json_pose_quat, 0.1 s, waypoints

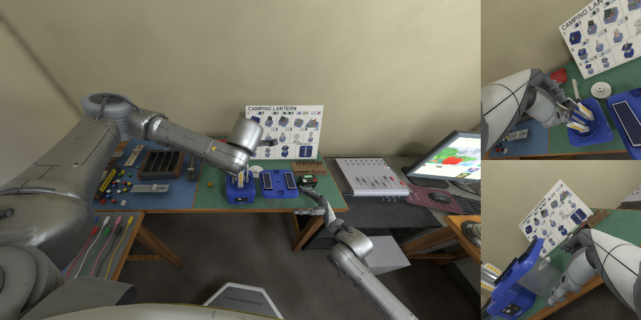R 519 -189 73, 29 94 -19, 95 -30 -1, 104, tips 9 -11 133, 25 111 135, 7 113 135, -11 113 132. L 562 71 229, 0 0 -100, -92 -40 0, 21, tips 16 -32 134, 26 -70 135, 7 -69 135, -11 -43 71. Base. Head 8 46. Camera 134 10 683, 69 10 -72, 14 -99 0
{"right": {"position": [0.519, -0.189, 0.073], "rotation": [0.378, -0.624, -0.455, -0.510], "gripper": 0.104, "thumb": [0.009, -0.011, 0.133], "index": [0.025, 0.111, 0.135], "middle": [0.007, 0.113, 0.135], "ring": [-0.011, 0.113, 0.132]}, "left": {"position": [0.562, 0.071, 0.229], "rotation": [0.001, -0.837, 0.547, -0.001], "gripper": 0.021, "thumb": [0.016, -0.032, 0.134], "index": [0.026, -0.070, 0.135], "middle": [0.007, -0.069, 0.135], "ring": [-0.011, -0.043, 0.071]}, "base": [0.000, 0.000, 0.000], "head": [0.138, 0.802]}

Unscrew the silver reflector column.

{"right": {"position": [0.519, -0.188, 0.073], "rotation": [0.377, -0.625, -0.456, -0.510], "gripper": 0.103, "index": [0.025, 0.112, 0.135], "middle": [0.007, 0.112, 0.135], "ring": [-0.011, 0.113, 0.131]}, "left": {"position": [0.564, 0.071, 0.230], "rotation": [0.002, -0.744, 0.669, 0.001], "gripper": 0.020, "thumb": [0.015, -0.032, 0.135], "index": [0.026, -0.068, 0.136], "middle": [0.007, -0.069, 0.136]}, "base": [0.000, 0.001, 0.000], "head": [0.135, 0.806]}
